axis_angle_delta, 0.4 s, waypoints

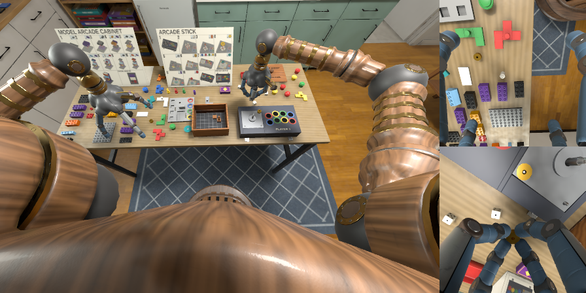R 692 -108 897, 4 0 -100, 6 100 0, 17, tips 0 -18 177, 18 0 177, 0 18 177, -18 0 177. L 415 454 969, 0 0 -100, -64 -77 0, 195, tips 0 110 179, 110 0 179, 0 -110 179, -110 0 179. Base. Camera 77 5 1522, 41 4 -91, 11 -99 0

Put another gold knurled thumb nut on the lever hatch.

right position: -6.0 -2.4 1.2; rotation: -0.02 -0.01 1.00 46.8; gripper: 0.2; thumb: 0.0 0.3 -0.1; index: -0.6 0.0 -0.3; middle: 0.0 -0.5 -0.2; ring: 0.7 0.0 -0.3
left position: 0.0 0.1 0.0; rotation: 0.07 -0.13 0.99 0.3
base: -0.1 0.0 0.0
